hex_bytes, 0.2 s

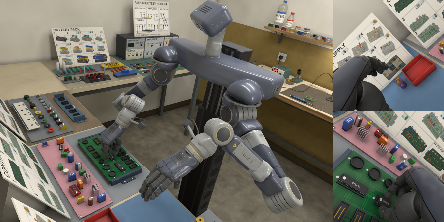R -136 700 837, 3 100 2, -78 3 -63, 8, tips 16 30 125, 15 62 126, 7 44 65, -10 42 57, -22 42 52. L 61 550 531, -17 98 -9, 86 20 48, 96, tips 15 12 123, 21 -106 124, 4 -106 125, -13 -107 122, -28 -104 102. Base. Camera 741, 7 48 87, 99 -14 0

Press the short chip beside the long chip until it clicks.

7FF7F97F8800800800DBA7FF7E97FF80182F7F28017E78338037F08388087DA827800800800800800800000800800800800800800800800800800800800800800800800800800
